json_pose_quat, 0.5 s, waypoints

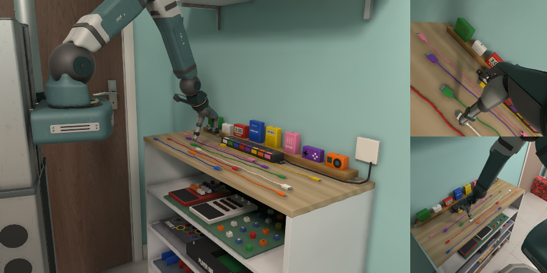R 525 270 45, -6 5 -100, 92 38 -3, 72, tips 15 -12 123, 15 106 124, 6 44 74. Base. Camera 89 -1000 376, 31 92 -24, 95 -32 1
{"arm": {"position": [0.525, 0.270, 0.045], "rotation": [0.040, -0.557, -0.829, -0.006], "gripper": 0.072, "thumb": [0.015, -0.012, 0.123], "index": [0.015, 0.106, 0.124], "middle": [0.006, 0.044, 0.074]}, "base": [0.000, 0.000, 0.000]}

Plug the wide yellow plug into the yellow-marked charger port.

{"arm": {"position": [0.536, 0.245, 0.026], "rotation": [0.034, -0.568, -0.822, -0.001], "index": [0.016, 0.106, 0.124], "middle": [0.006, 0.043, 0.074]}}
